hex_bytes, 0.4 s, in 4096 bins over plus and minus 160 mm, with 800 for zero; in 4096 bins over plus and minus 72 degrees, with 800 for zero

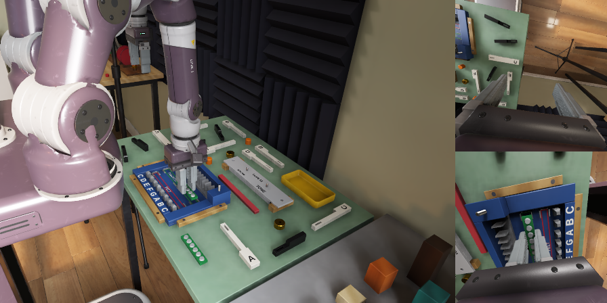R -83 507 682, 0 100 -1, -84 0 -55, 17. L -275 309 1072, 0 100 0, -54 0 84, 94. Base. Camera 541, 2 50 86, 100 -5 0

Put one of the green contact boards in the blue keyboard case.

8287DC88F800800800E1A800800800800800800000800800800
